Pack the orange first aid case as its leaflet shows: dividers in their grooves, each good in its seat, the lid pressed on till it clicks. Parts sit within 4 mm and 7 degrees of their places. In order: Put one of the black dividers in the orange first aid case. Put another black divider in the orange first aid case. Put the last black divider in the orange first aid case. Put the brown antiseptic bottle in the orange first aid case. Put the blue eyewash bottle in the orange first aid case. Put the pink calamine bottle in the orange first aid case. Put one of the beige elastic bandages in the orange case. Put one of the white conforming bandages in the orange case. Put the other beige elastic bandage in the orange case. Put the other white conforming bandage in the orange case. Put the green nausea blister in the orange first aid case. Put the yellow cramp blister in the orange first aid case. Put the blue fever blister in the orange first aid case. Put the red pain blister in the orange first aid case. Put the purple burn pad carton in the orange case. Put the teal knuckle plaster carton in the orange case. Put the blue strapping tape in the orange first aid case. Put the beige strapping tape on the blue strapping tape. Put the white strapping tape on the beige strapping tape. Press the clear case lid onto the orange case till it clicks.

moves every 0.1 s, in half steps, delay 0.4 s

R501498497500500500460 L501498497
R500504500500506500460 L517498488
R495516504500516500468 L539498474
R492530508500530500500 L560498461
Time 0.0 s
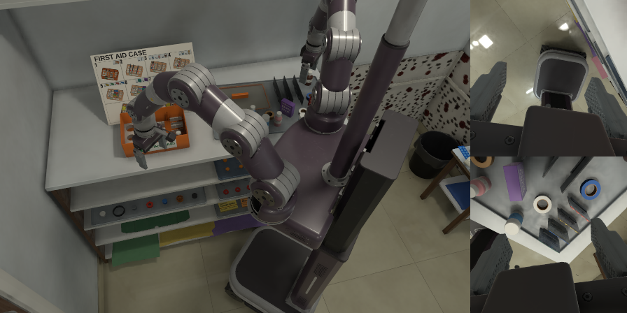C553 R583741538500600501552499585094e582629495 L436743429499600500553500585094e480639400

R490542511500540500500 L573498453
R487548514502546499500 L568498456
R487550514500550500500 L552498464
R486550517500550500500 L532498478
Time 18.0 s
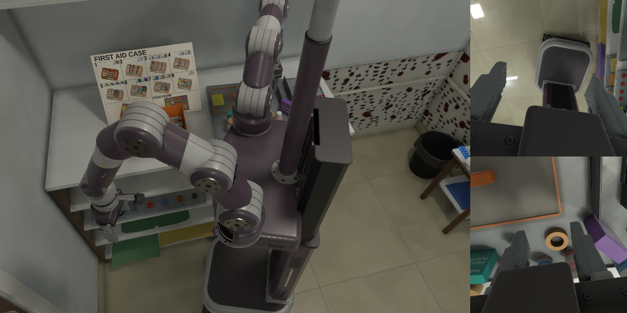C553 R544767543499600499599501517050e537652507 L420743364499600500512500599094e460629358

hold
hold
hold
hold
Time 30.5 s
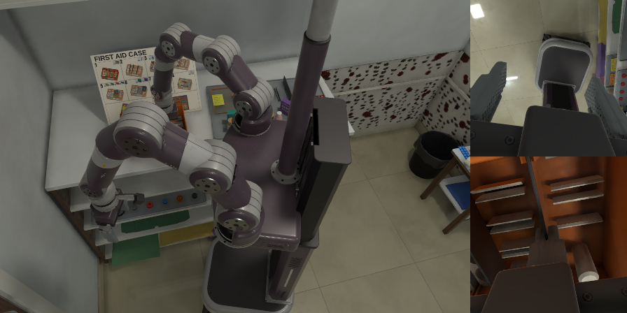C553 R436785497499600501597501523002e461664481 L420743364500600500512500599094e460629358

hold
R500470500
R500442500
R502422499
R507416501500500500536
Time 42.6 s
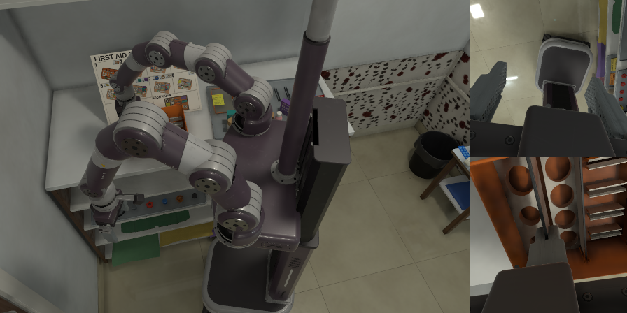C553 R404769489500600500598500522002e452665471 L420743364499600500512500599094e460629358

hold
R504498498
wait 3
R502502499
R502506499
R502510499
R502510499
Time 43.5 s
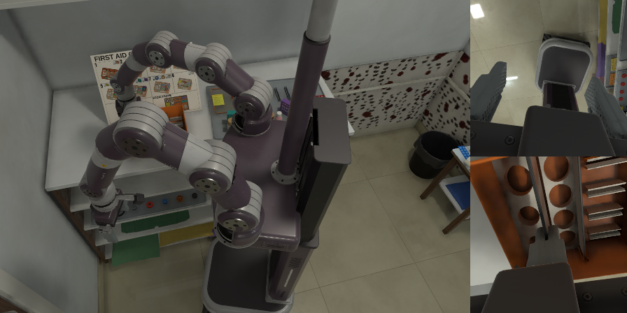C553 R404769489500600500598500522002e452665471 L420743364500600500512500599094e460629358

R504510498499498503500
R502508499
R502508499500500500500
R502508499
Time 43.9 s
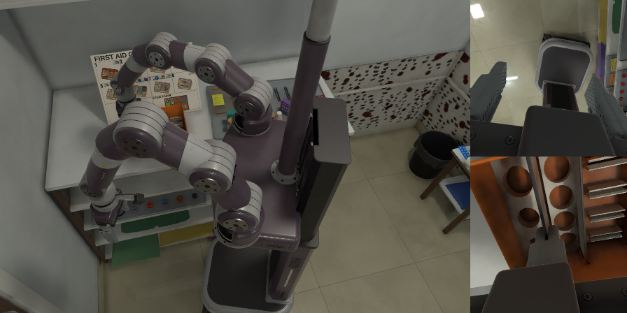C553 R404771489500600500598500522002e452666471 L420743364499600500512500599094e460629358

R502510499
R502510499
R502508499
R501508497
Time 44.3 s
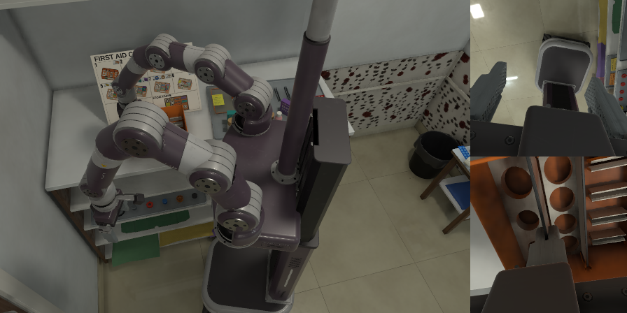C553 R404774489499600500597501522002e451668471 L420743364499600500512500599094e460629358

R503510497
R504510498
R502508499
R502508499
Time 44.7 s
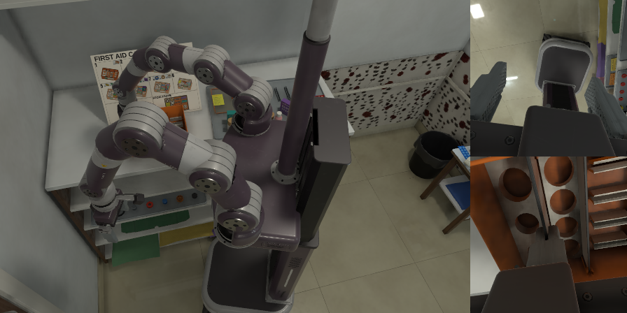C553 R404776489499600500597501522002e451670472 L420743364499600500512500599094e460629358

R502508499
R502510499
R502510499
R502508499
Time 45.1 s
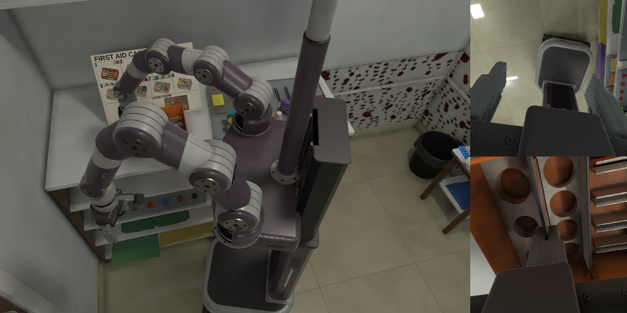C553 R404779489499600500597501522002e450672472 L420743364500600500512500599094e460629358

R502508499
R502510499
R502510499
R502508499
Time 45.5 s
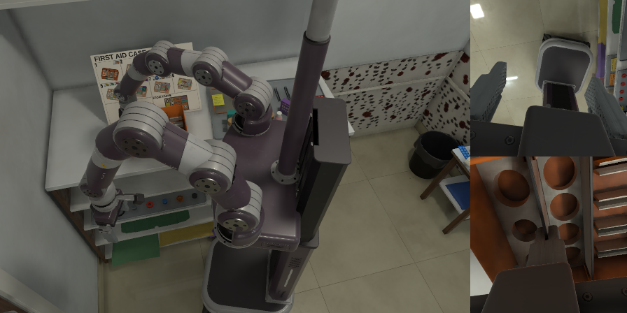C553 R404781489499600500597501522002e450674472 L420743364499600500512500599094e460629358

R501508497
hold
R504500498
hold
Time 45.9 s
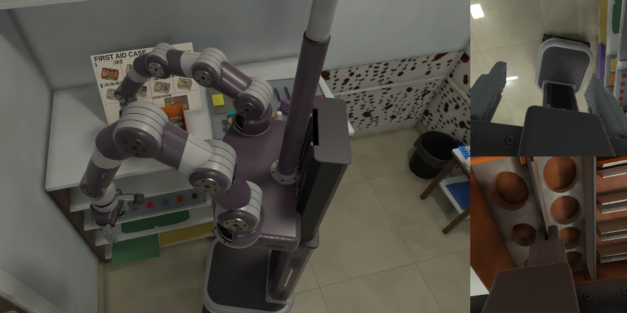C553 R404784489499600500597501522002e449676472 L420743364499600500512500599094e460629358

R504498498500498500500
hold
hold
R502498499500500500512
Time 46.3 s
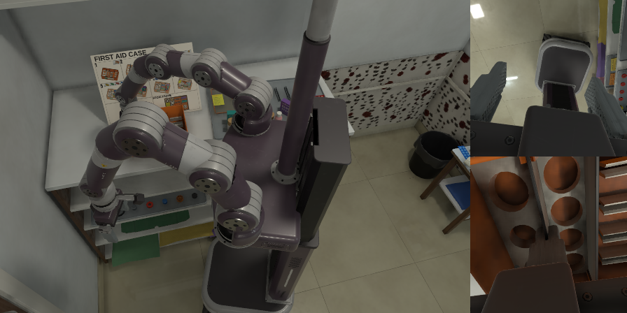C553 R404785489499600500598501522002e449677472 L420743364499600500512500599094e460629358

hold
R502498499
hold
hold
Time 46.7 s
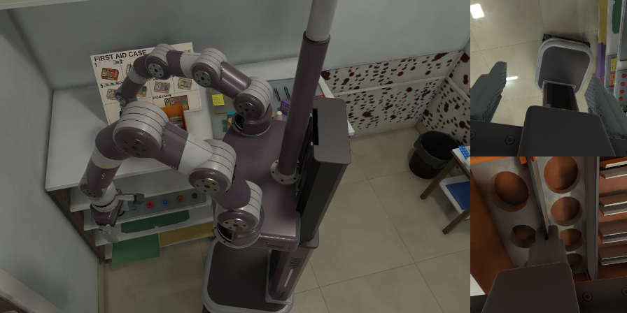C553 R404785489499600499597501523002e449677472 L420743364500600500512500599094e460629358

hold
R502472499
R502442499
R500420500
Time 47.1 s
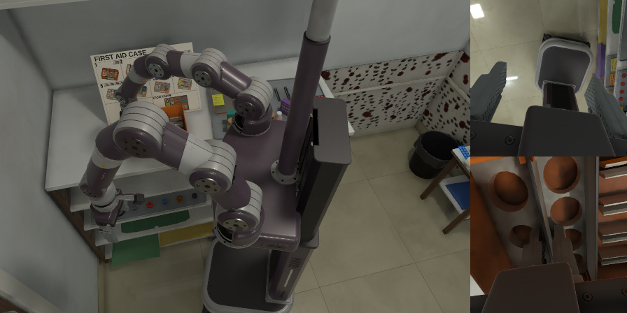C553 R404785489499600499597501523014e449677472 L420743364499600500512500599094e460629358

R505414502500500500536
R528426514
R557446530
R586470548
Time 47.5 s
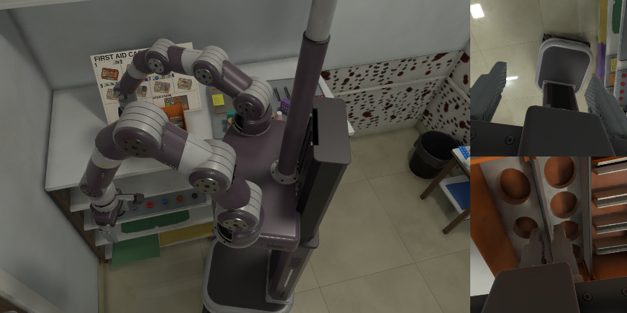C553 R404777489499600500597501523014e450672472 L420743364500600500512500599094e460629358

R609488560
R617496565
R619498564
R619500564
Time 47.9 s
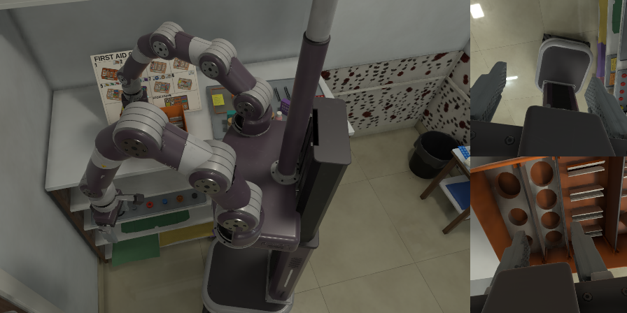C553 R412764494498600500597502523050e456658473 L420743364500600500512500599094e460629358

R617500565
R618498567
R617498565
R617498565
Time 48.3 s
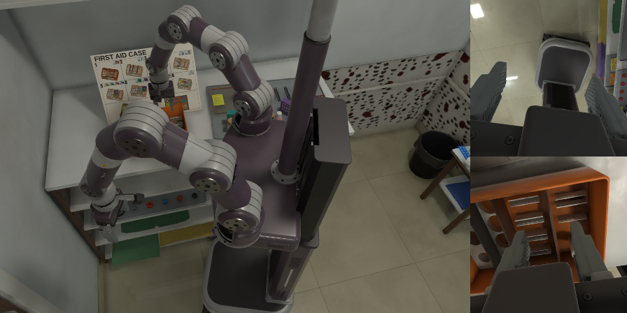C553 R437763508498600499597502523050e468650482 L420743364500600500512500599094e460629358

R616500563
R617500565
R619500564
R620500566
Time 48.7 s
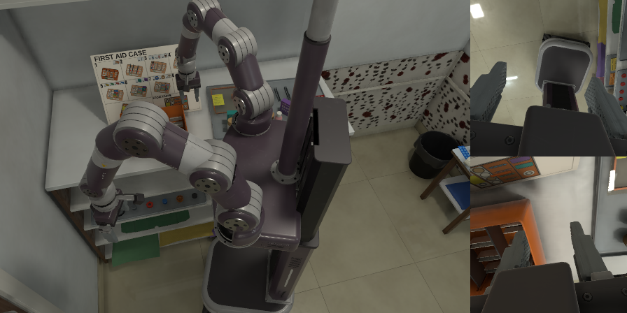C553 R461763523499600499597502523050e482647492 L420743364500600500512500599094e460629358

R617502565500502500500
R615504566
R617506565
R620506566
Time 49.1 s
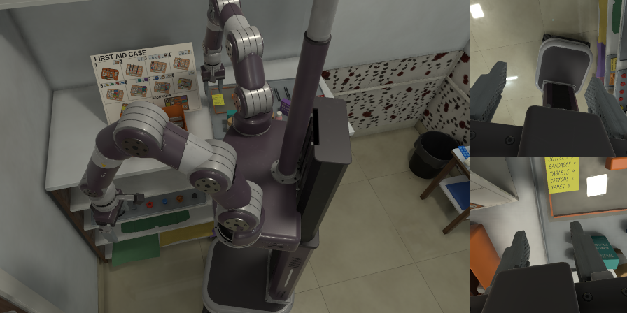C553 R486764537499600499597501523050e497648501 L420743364500600500512500599094e460629358

R617506565
R611506561
R602506554
R576504541
